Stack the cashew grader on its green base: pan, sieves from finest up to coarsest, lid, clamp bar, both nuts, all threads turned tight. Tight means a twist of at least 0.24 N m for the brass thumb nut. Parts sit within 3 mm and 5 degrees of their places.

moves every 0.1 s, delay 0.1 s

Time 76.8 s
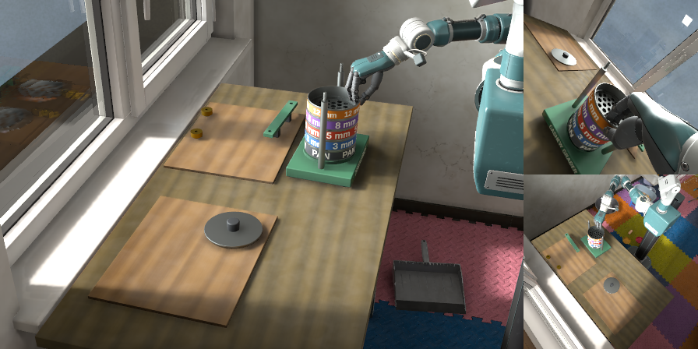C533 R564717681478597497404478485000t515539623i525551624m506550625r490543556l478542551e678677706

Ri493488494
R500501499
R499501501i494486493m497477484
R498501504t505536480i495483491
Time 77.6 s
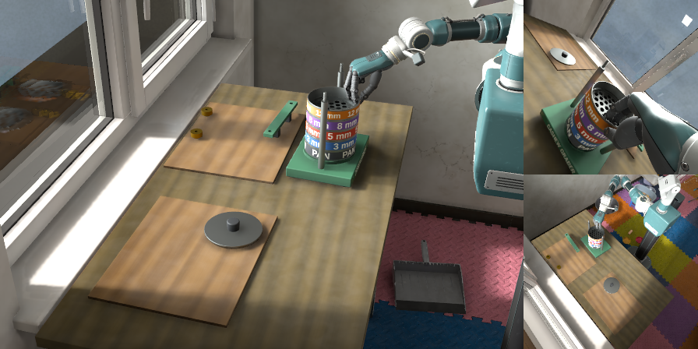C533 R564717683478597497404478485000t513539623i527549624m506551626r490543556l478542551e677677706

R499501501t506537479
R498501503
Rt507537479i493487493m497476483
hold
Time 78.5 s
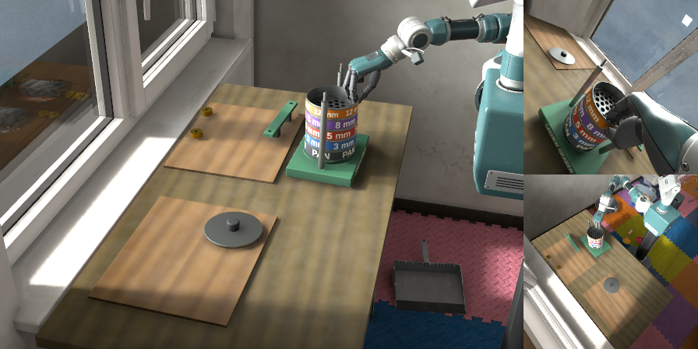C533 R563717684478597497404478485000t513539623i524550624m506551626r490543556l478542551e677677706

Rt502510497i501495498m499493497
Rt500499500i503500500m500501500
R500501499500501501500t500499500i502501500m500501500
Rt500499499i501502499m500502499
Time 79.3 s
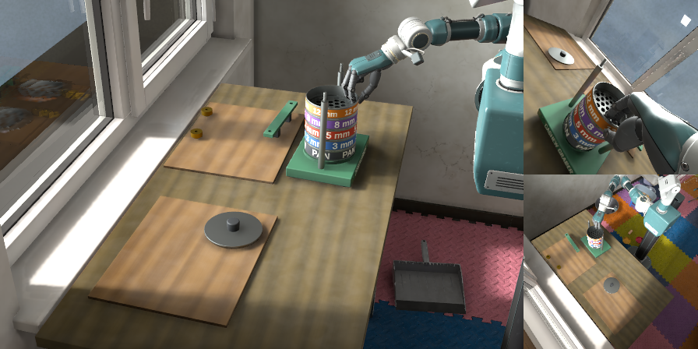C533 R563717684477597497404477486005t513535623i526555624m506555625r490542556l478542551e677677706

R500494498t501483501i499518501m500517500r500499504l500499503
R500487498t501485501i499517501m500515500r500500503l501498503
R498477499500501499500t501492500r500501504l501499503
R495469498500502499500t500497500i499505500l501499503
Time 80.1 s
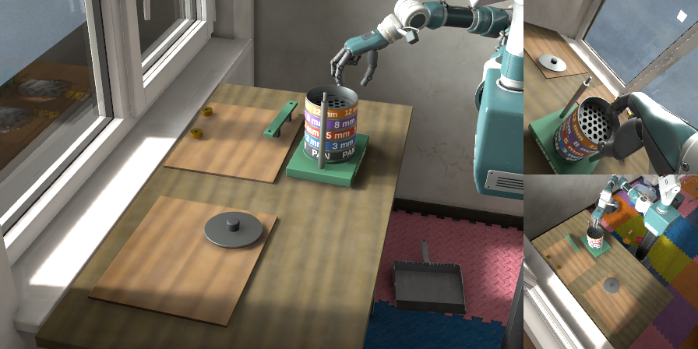C533 R557701682479598499403479492054t515512625i524581626m506581625r490540565l479539559e667678711

R453481477501511498500
R453485474501511497500e425492504
R453490470500511498500e427489497
R454493468500511498500e429488490
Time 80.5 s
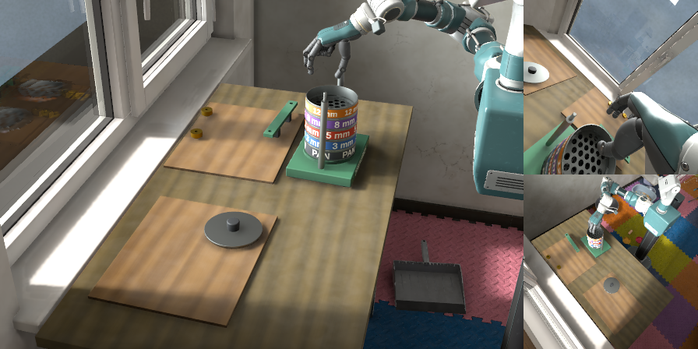C533 R539693674483599502402483507054t515512625i524581626m506581625r490540566l478539559e636677715

R456499465500511498500e433490485
R458501463500511498500
R461505460500511498500
R463508459500511498500
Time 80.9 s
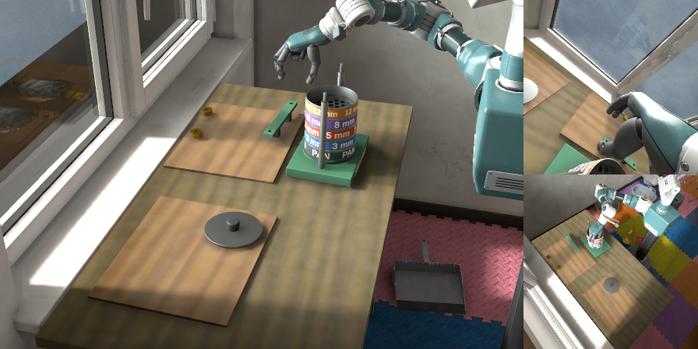C533 R520691660487599504404486523054t515512625i524581626m506581625r490540566l478539559e607672709

R465512458499510498500
R466515458499510499500
R469519457499511499500e455497461
R472521456500511499500
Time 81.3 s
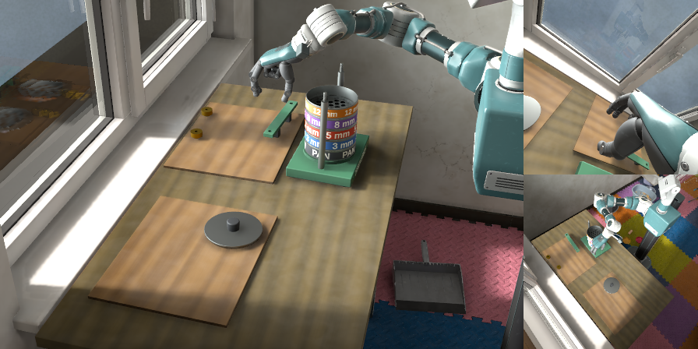C533 R505695644491599504408490538054t515512625i524581626m506581625r490540566l478539559e584671694

R475523456499511498500
R477526457499511498500
R479529458499511499500
R481532458499511499500
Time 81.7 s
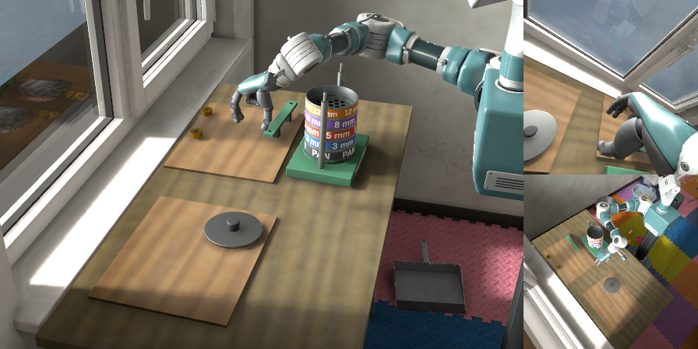C533 R494704626494600504415493552054t515512625i524581626m506581625r490540566l478539559e568672676

R483535460499511499500e477513454
R486538461499511499500
R489540464498510499500
R491543468498510499500
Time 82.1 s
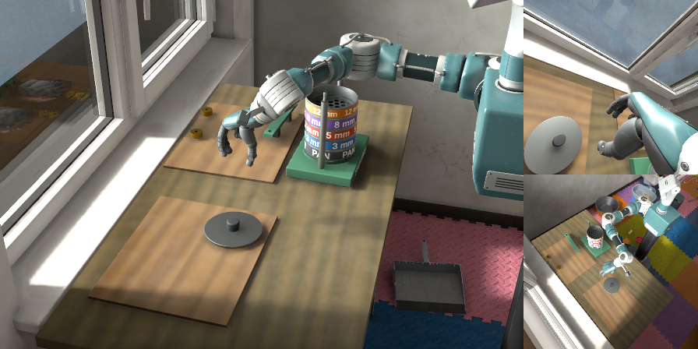C533 R487719609497600503424496565054t515512625i524581626m506581625r490540566l478539559e558678657

R494545474498510499500
R497543480499510499500
R499534488499507499500e498515479
R500522494499504500500
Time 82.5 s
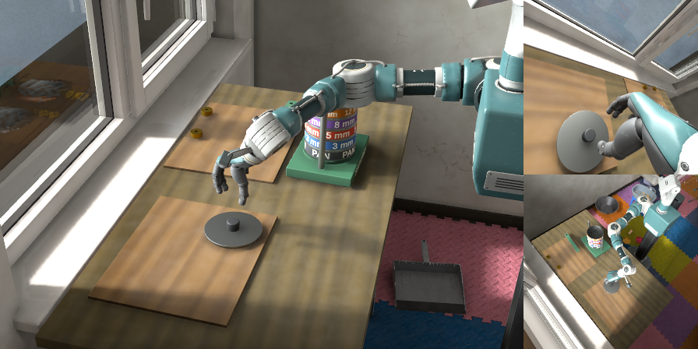C533 R484737598500600501435499576054t515512625i524581626m506581625r490540566l478539559e555688642

R501510498
hold
R501500500500500500500
hold
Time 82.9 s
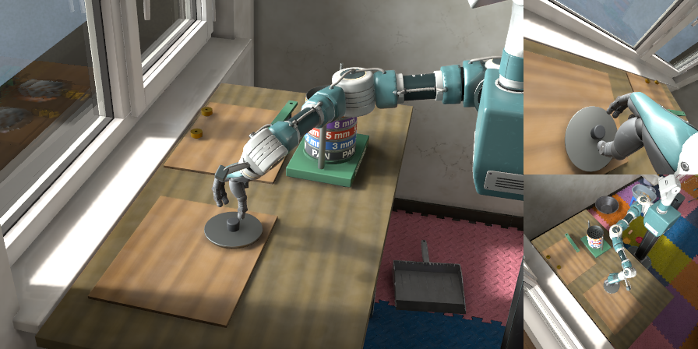C533 R484742596500600500438500578054t515512625i524581626m506581625r490540566l478539559e555691639

R501501500t500503500i500497500m500497500
R501505499t500505500i500495500m500495500
R501510499i500495500m500495500
R502518500t500504500i500494500m500495500
R502523500t500504500i500494500m500495500
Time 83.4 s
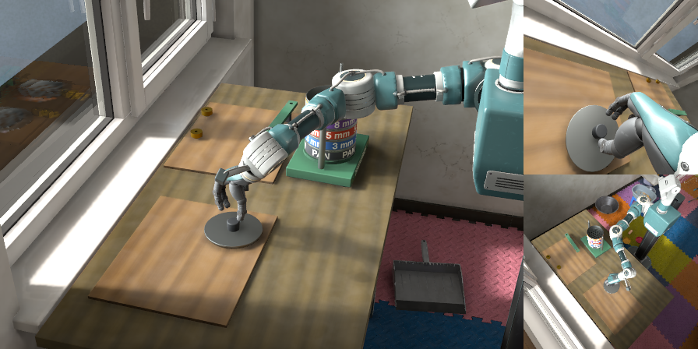C533 R484745596500600500438500578044t515517625i524576626m506576625r490540566l478539559e555692639

R501522500t500504500i500494500m500495500
R501515499t500504500i500494500m500495500
Rt500505500i500493500m500495500
R501502500t500505500i500493500m500495500
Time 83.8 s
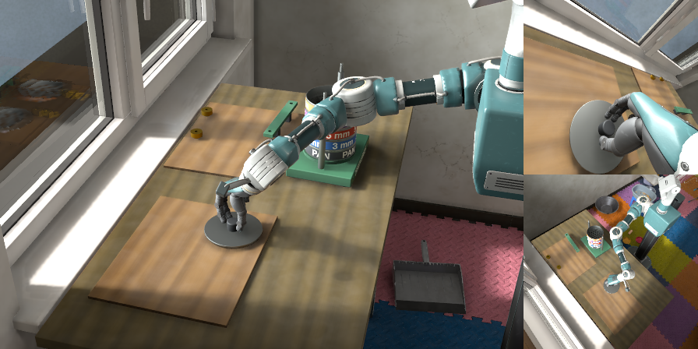C533 R484753596500600500438500578032t515521625i524568626m506570625r490540566l478539559e556696638

Rt500505500i500493500m500495500
Rt500501500m500495500
Ri500499499m500495500
Rm500494500
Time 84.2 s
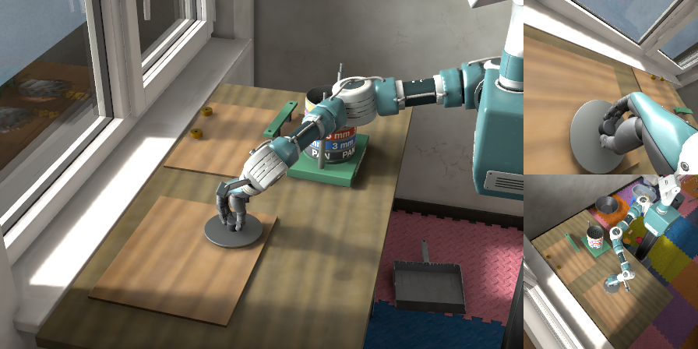C533 R484753596500600500438500578025t515523625i524563626m506564626r490540566l478539559e556696638

Rt501507499i499495499m500498499
Rt501515497i499491498m500496498r500500498l500500498
Rt501519496i498490498m500495497r500500497l501500497
Rm500494497r500500497
Rt502518495i498490497m500493497r500500497l501501497
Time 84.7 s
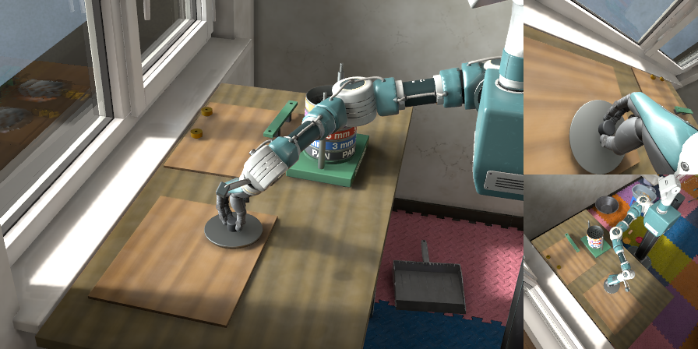C533 R484753596500600500438500578023t514524625i524562626m506562626r490540564l479539558e556696638

Ri498489497r500500497
Rr500500497l500501498
Rt502518495r500500497l500500498
Rt503519495i498489496m499492497l500501498
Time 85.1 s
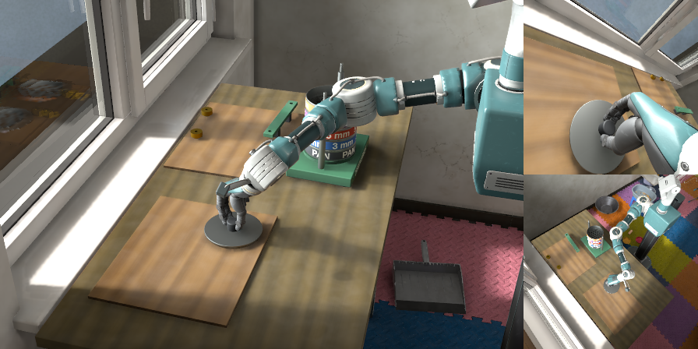C533 R484753596500600500438500578022t514525625i524562626m507562625r490540560l479540554e556696638

Rr500501497l500501498
Rt503520495l500501498
R502501500i498488496
Rr500501499l500501499
Rt503521494m500492496
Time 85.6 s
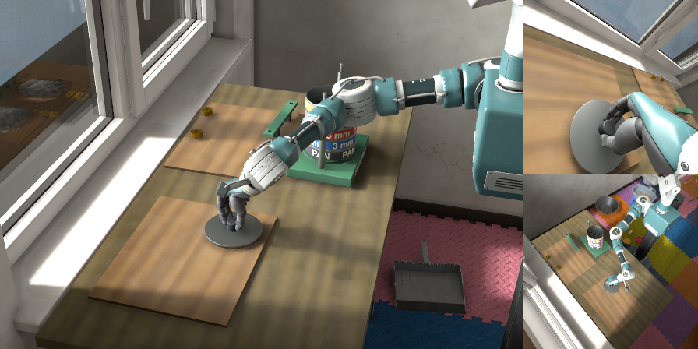C533 R484753596500600500438500578022t514525625i524561626m506562625r490541557l478541551e556696638

Rr499501499
Rt503522494r499501499
R501496499i497487496
R501489499t503523494
R501476501500499500500t503523493m500491496r500501500
R501463503500497500500e498478510
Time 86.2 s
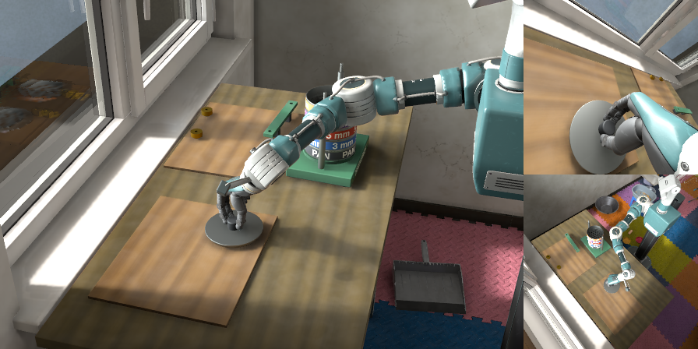C533 R484751596500600500438500578022t515525625i524562626m506562625r490543556l478542551e556696639

R502452508500495500500e499472517
R504448514500494500500e501470523
R506450523500494500500
R508454530500494500500
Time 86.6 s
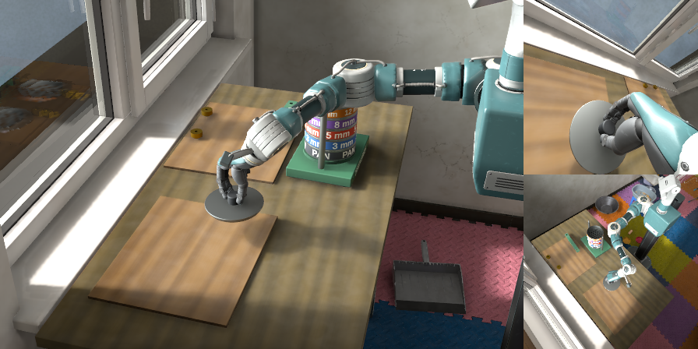C533 R485733600500600500433500574022t515525625i524562626m506562625r490543556l478542551e556685645

R510460537500494500500
R512466543500494500500
R514472547500495499500
R515476549500495499500e523487544
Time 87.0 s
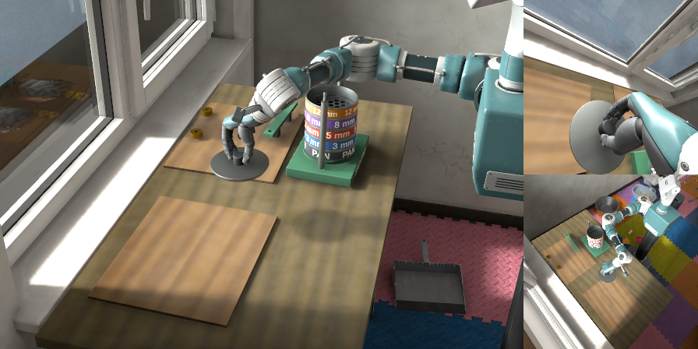C533 R489716615499600500427500568022t515525625i524562626m506562625r490543556l478542551e560678662

R517480549500494500500
R519483550500494500500
R520485550500494500500
R521487551500494500500
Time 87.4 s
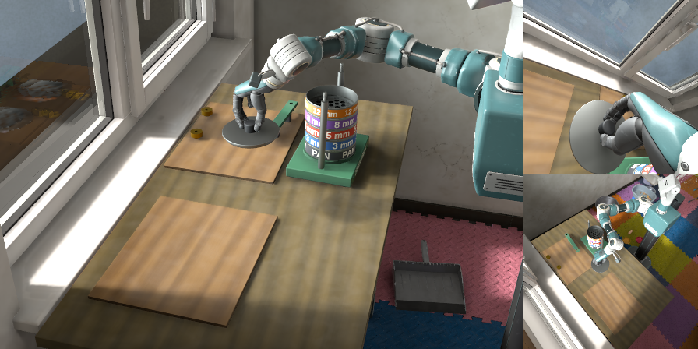C533 R495707635500600500421500562022t515525625i524562626m506562625r490543556l478542551e571674680

R523488550500494500500e538499538
R526490549500494499500e540499535
R528492547500494500500e544499533
R531494546500494500500
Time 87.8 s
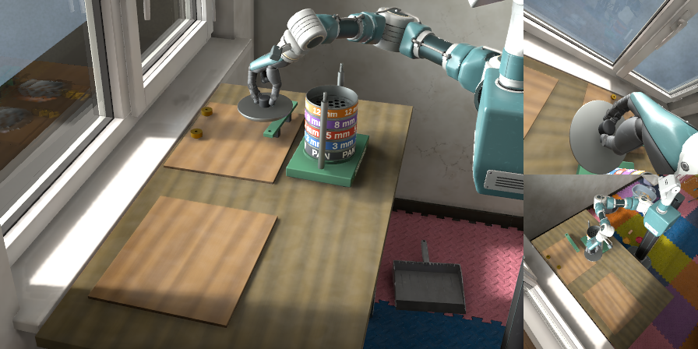C533 R504701657500600500416500555021t515525625i524562626m506562625r490543556l478542551e586674697

R535494543501494500500
R539495539501494500500
R545499532500494499500
R550501525500495499500
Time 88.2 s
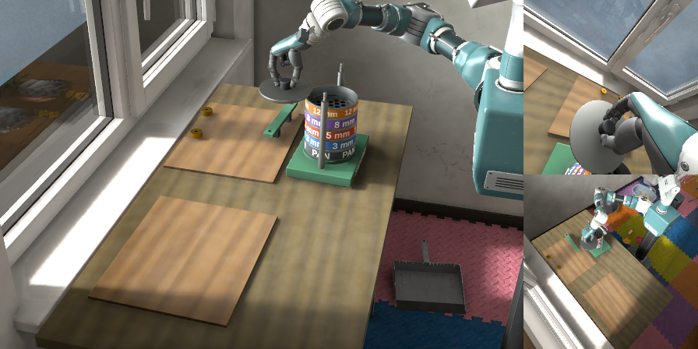C533 R518699676500600500412500547021t515525625i524562626m506562625r490543556l478542551e606675709

R552505513500495500500
R551507501500494500500
R543508493500495499500
R529506491500497499500
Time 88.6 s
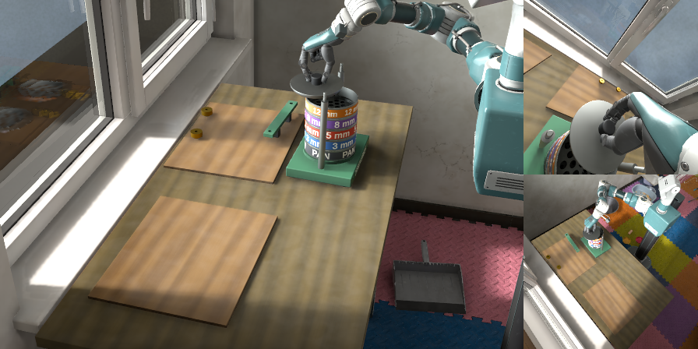C533 R539701683500600500408500540021t515525625i524562626m506562625r490543556l478542551e629678715

R515505493
R506502497500499500500
hold
hold
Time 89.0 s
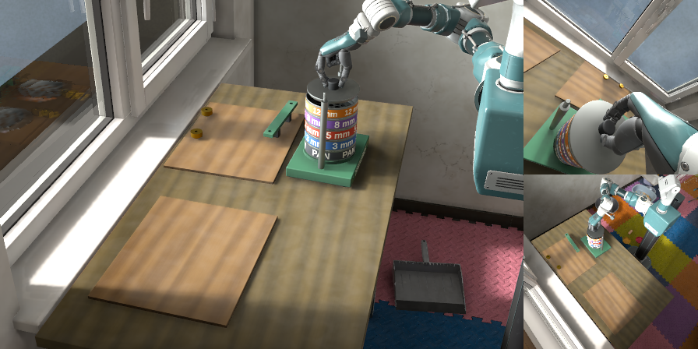C533 R547703681500600500407500537021t515525625i524562626m506562625r490543556l478542551e637678715

hold
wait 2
R500500498i497486495m500492497
hold
hold
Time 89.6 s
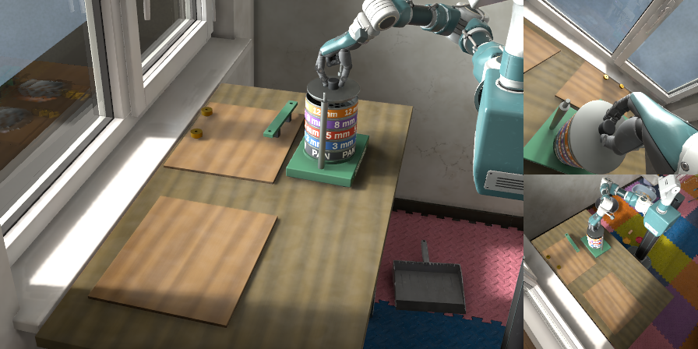C533 R547703681500600500407500537022t515525625i524562626m506562625r490543556l478542551e637678715

hold
R501504498500500502500
R501507499501500503500
R501510499
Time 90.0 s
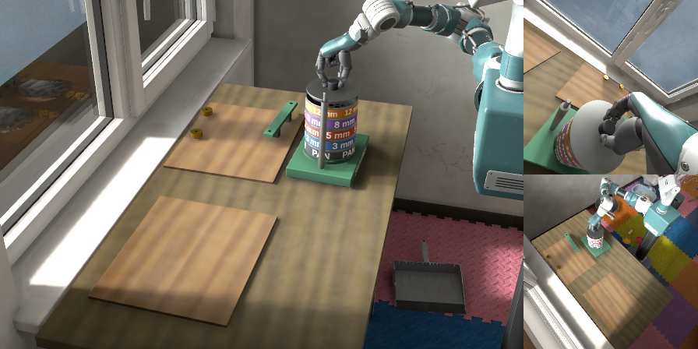C533 R547704680499600500407499537022t515525625i524562626m506562625r490543556l478542551e637678715

R500511499500500501500
R500511499
R501509499
R501505497
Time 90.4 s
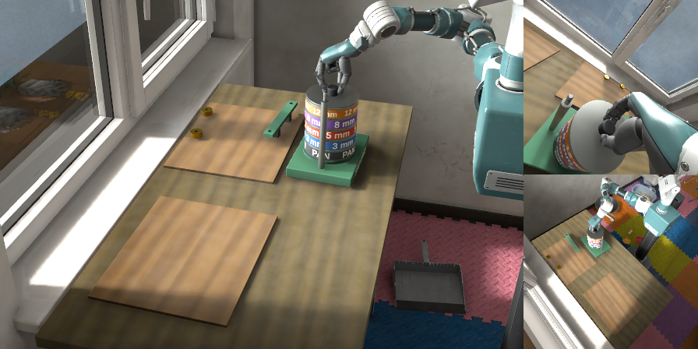C533 R547708681497600500407497537022t515525625i524562626m506562625r490543556l478542551e639679715

hold
R501501497
hold
hold
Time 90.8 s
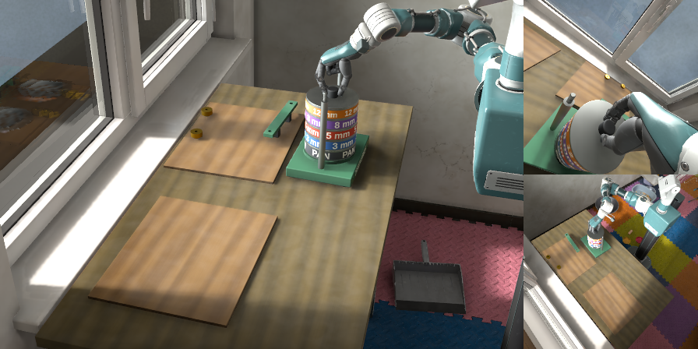C533 R547708680497600500407497537022t515525625i524562626m506562625r490543556l478542551e639680715

hold
Rt502511498i499493498m500495499
R501501499501500501500t500499500i500499500m500499500
Ri500501500m500501500
Rt500499500i499502500m500502500
R500500499t500499500i499502500m500503500
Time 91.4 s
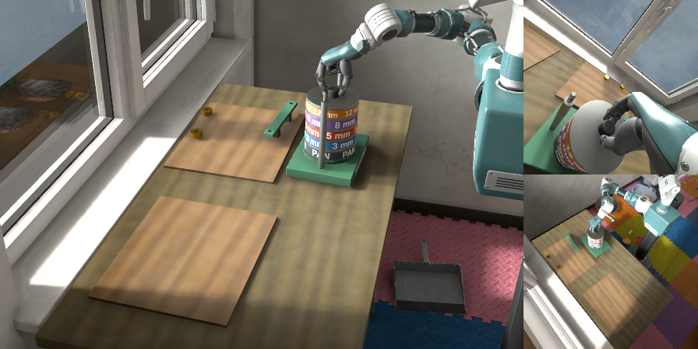C533 R547708680496600501407496537025t515523625i524563627m507563626r490543556l478542551e640680715

R500498499t500498500i500503500m500503500e500497499
R500493499t500493499i500511499m500508499r500498503l500498503e499496499
R500487499499500499500t500489500i500514499m500513500r500499503l500499503e496495499
R499479501t500489500i500514499m500514500r500498506l501498506e496494500
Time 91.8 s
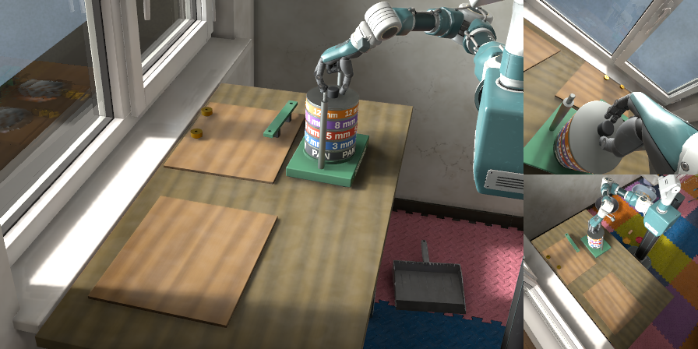C533 R547707680496600501407496537037t514519624i524571626m507570625r490542558l478541552e639679715

R497473504500500500500t500495500r500500504l501500503
R492476513i500503500r500500502l500500503
R487484523r500500502l500500502
R481496534500500499500
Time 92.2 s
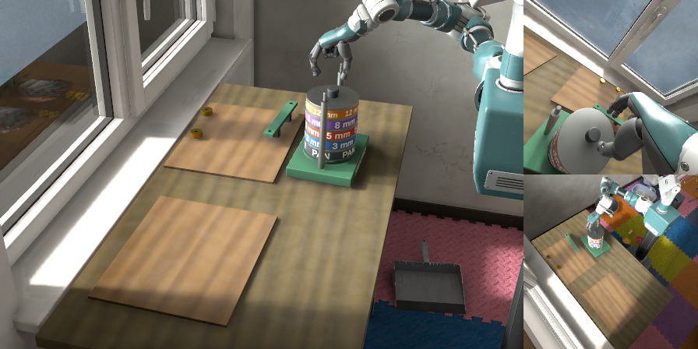C533 R544697684497600500407497537055t514511624i524582626m507582626r490541562l478540557e637676715

R478507540r500500502
R477519541r500500502l501500501
R478526540
R480533537501500500500
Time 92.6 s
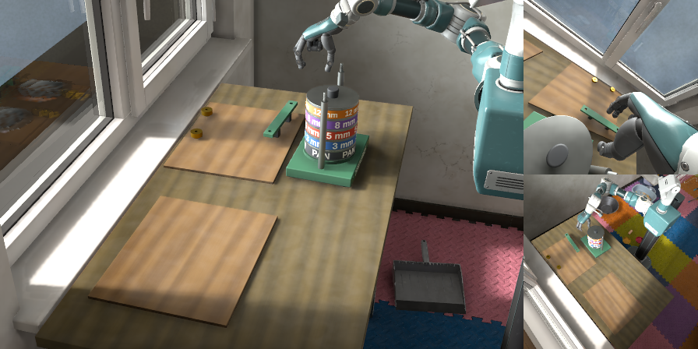C533 R535701700498600500407498536055t514511624i524581626m507582626r490541565l479540559e635678715

R481537535r500499501l500499501
R482541532500500500500
R483542529500500500500
R484544527
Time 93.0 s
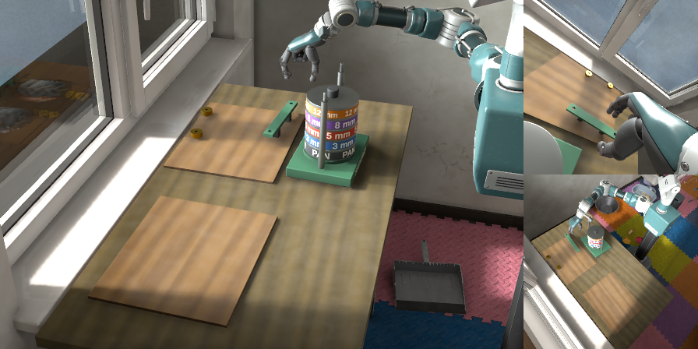C533 R527716715499600499407499536055t514511624i524581626m507582626r490540566l478539560e632681715

R485545525501500500500e488510498
R486544523e486509498
R487540520e485508498
R489530514500500500500e488510497
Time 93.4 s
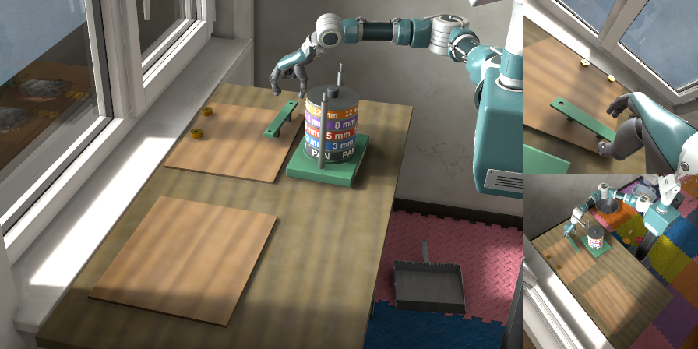C533 R520734726500600500407500536055t514511624i524581626m507582626r490540566l478539560e626685714

R493518508e489506498
R497509502e495502499
R500503500e498501500
hold
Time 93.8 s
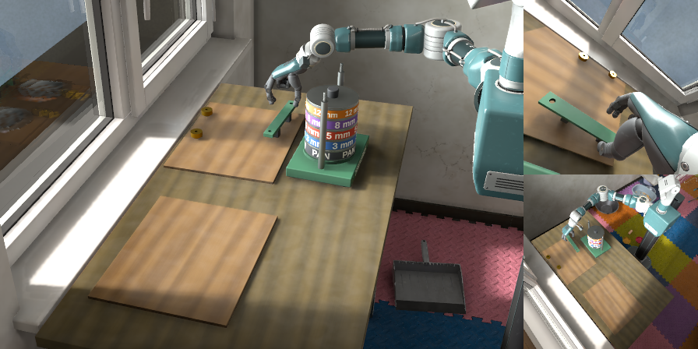C533 R517741729500600499407500536055t514511624i524581626m507582626r490540566l478539560e622688713

R501500499
R500501499t501503500i500497500m500497500
R500504498t501505500i500495500m500494500
R501509498t500505500i500495500
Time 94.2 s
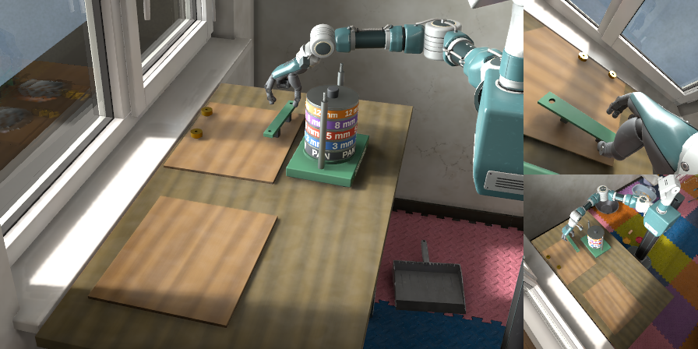C533 R517741729500600500407500536052t515513624i524580626m507580626r490540566l478539560e622688713

R501516498t500504500i500494500m500494500
R501520499t500504500i500494500m500494500
R501518499t500504500i500494500m500494500
R501513499t500504500i500494500m500494500
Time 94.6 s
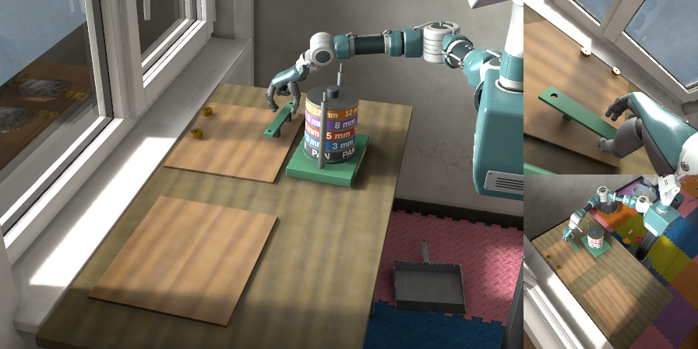C533 R517748729500600499407500536039t515518624i524572626m507572626r490540566l478539560e622690713

Rt500504500i500494500m500494500
Rt500504500i500494500m500494500
Rt500505500i500494500m500494500
R501500499t500505500i500493500m500494500
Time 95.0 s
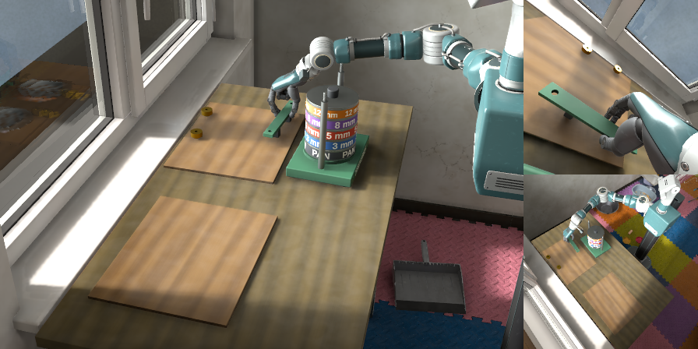C533 R517750729500600500407500536027t515523624i524565626m507565626r490540566l478539560e622691713

Rt500504499i500497499m500497499
Rt501513497i499494498m499495497r500500498l501501498
Rt502521494i498491496m499491495r500500497
Rt502523493i498489496m499490495r500500497l501500497
Rt502524493i498488496m500489495r500500497l501500497
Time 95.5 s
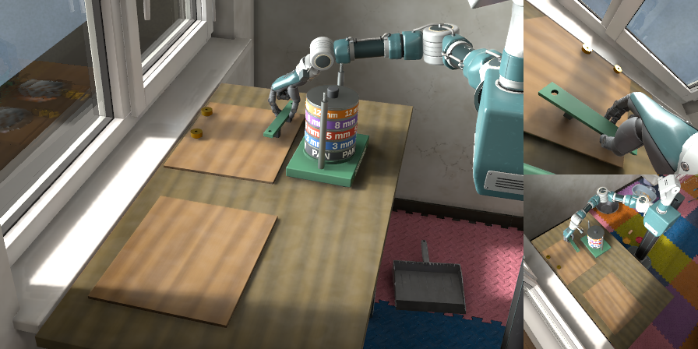C533 R517750729500600500407500536024t515524624i524563626m506563625r490540564l479540558e622691713

Rr500500497
Rr500500497l500500498
Rr500500497l500500498
R500498499
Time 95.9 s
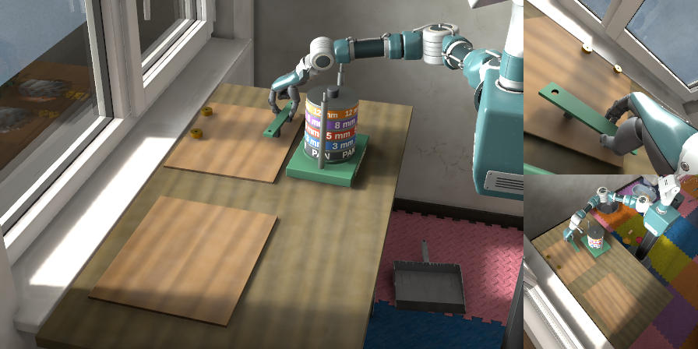C533 R517750729500600500407500536023t515525624i524563625m507563625r490540561l479540555e622691713

R500492499r500501497l500501498
R500485499
R501481499
R501482498m499489496r500501499l500501499
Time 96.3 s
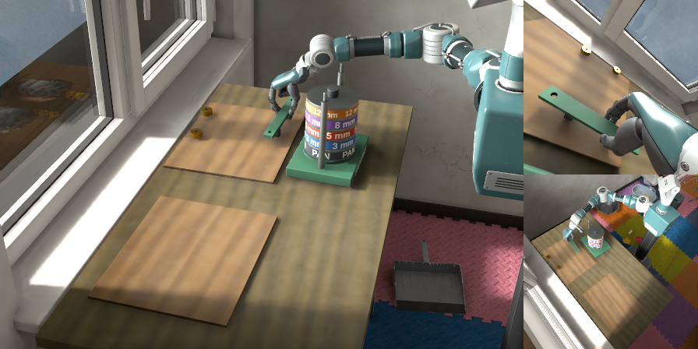C533 R517748729500600500407500536023t515525624i524563625m507563625r490541557l479540553e622690713

R500487498
R500494499
Rr499501499l500501499
hold
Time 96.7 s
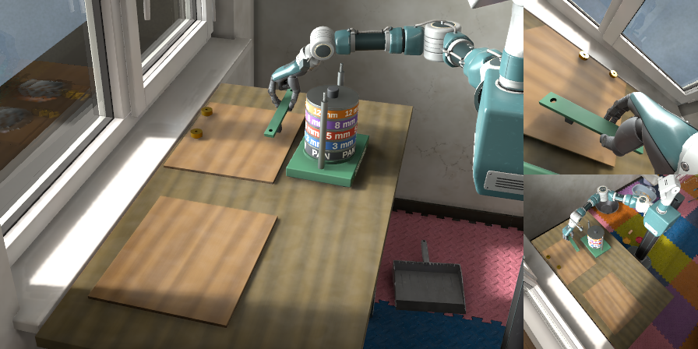C533 R517743729500600500407500536023t515524624i524563625m507563625r490542557l478541552e622689713

R501499499
R501493498
R501484498
R502470494
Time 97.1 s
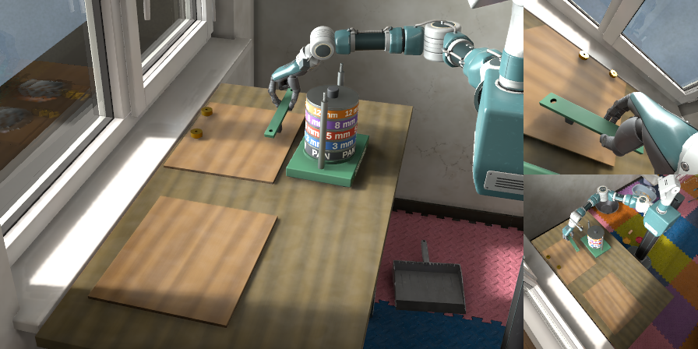C533 R517742729500600500407500536023t515524624i524563625m507563625r490542556l478542551e622689713

R503459489
R505451483
R507450479e505483502
R509450476500501500500
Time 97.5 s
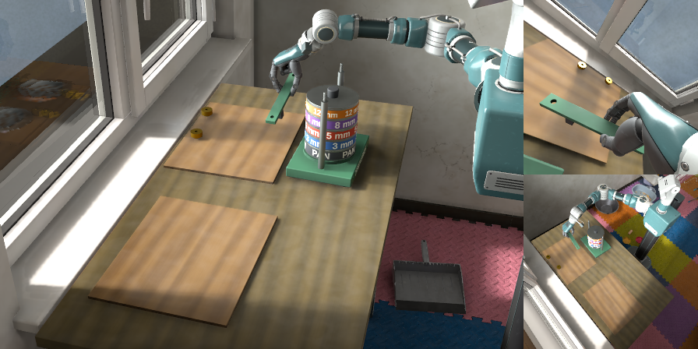C533 R518727725500600500407500536023t515524624i524563625m507562625r490542556l478542551e624685714

R511452473
R514455469
R517458467
R522463464
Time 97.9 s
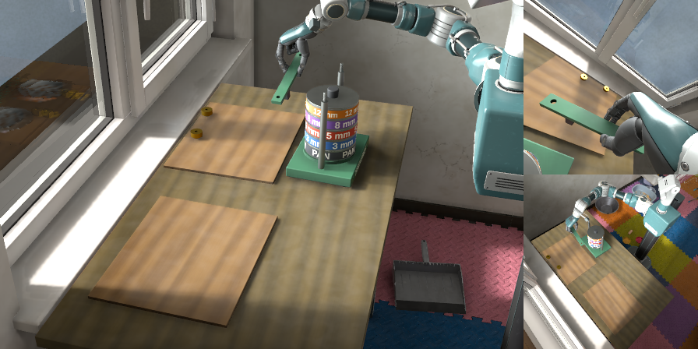C533 R523707715500600500407500537023t515524624i524563625m507562625r490542556l478542551e626679714

R525468462499501500500
R530477460
R533485459
R534494460
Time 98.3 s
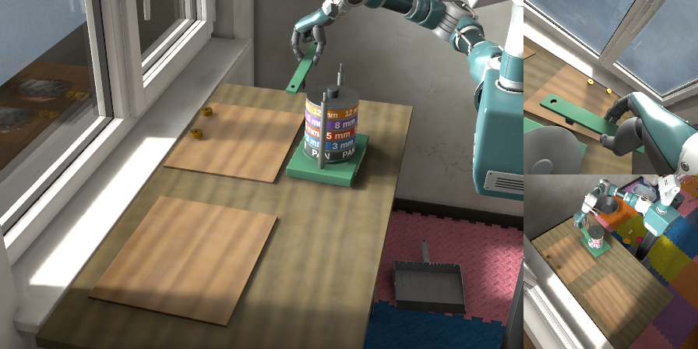C533 R533694700499600500407499538023t515524624i524563625m507563625r490542556l478542551e630676715

R532500463
R524503473
R516503483
R507502491
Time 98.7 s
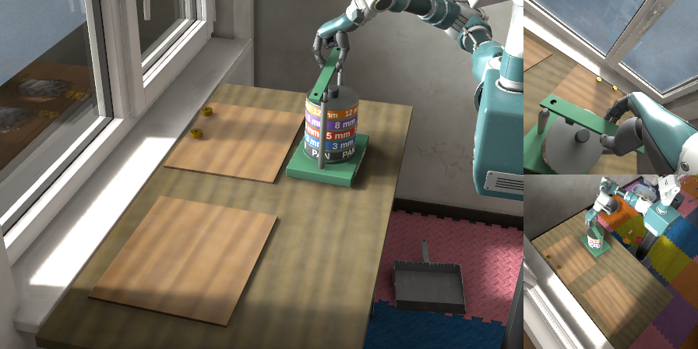C533 R546693686499600500408499538023t515524624i524563625m507562625r490542556l478542551e636676715

R503501495
Rt499524493m499491497r500501500
hold
hold
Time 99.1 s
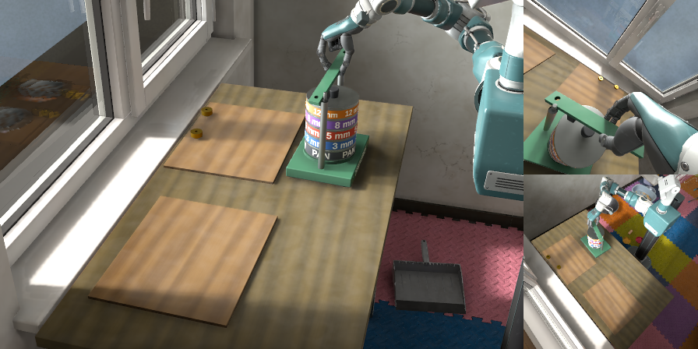C533 R548694684500600500408500538023t517524624i523563626m506562625r490542556l478542551e637676715

R501501499497498501500
R501503500494496502500
R502504502492495503500
R502504502491494504500t498524493
